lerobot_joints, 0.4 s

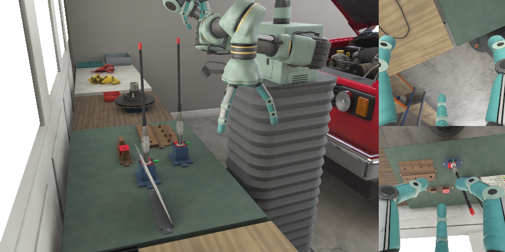R joints 119 28 -63 108 -115 155 161, 325 -118 531, 0 0 -100, 64 77 0, 50, tips 0 -33 147, 28 16 147, -29 16 147. L joints 100 -11 79 97 -56 -127 48, 444 443 345, 0 0 -100, 0 -100 0, 142, tips 0 82 147, 71 -41 147, -71 -41 147. Torso joints 490. Base. Camera 839 1120 617, -34 -87 -35, -93 36 0
{"right_j1.pos": 119.2, "right_j2.pos": 27.6, "right_j3.pos": -62.9, "right_j4.pos": 108.4, "right_j5.pos": -114.6, "right_j6.pos": 155.1, "right_j7.pos": 161.0, "right_grip.pos": 35, "right_thumb_x.pos": 0.0, "right_thumb_y.pos": -33.2, "right_thumb_z.pos": 146.7, "right_index_x.pos": 28.3, "right_index_y.pos": 16.2, "right_index_z.pos": 146.9, "right_middle_x.pos": -28.6, "right_middle_y.pos": 16.4, "right_middle_z.pos": 146.9, "left_j1.pos": 99.6, "left_j2.pos": -11.4, "left_j3.pos": 78.7, "left_j4.pos": 96.9, "left_j5.pos": -55.8, "left_j6.pos": -127.2, "left_j7.pos": 47.6, "left_grip.pos": 100, "left_thumb_x.pos": 0.0, "left_thumb_y.pos": 82.0, "left_thumb_z.pos": 146.6, "left_index_x.pos": 71.1, "left_index_y.pos": -41.0, "left_index_z.pos": 146.5, "left_middle_x.pos": -71.1, "left_middle_y.pos": -41.0, "left_middle_z.pos": 146.5, "t1.pos": 489.9, "forward.pos": 0.0, "left.pos": 0.0, "turn_left.pos": 0.0}

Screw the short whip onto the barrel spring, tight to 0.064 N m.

{"done": true}
